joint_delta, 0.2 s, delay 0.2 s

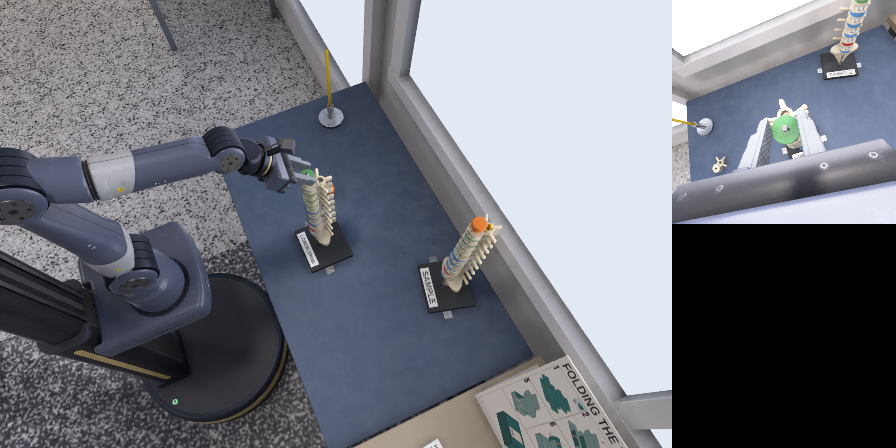R joints -2 2 102 -8 34 11, 508 1 436, 66 -5 -75, -7 -100 0, 32. Torso joints 535. Base. Camera 382 -516 1287, 14 40 -91, 92 -40 -3

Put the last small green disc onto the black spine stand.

R500518534487448514468 B500500500
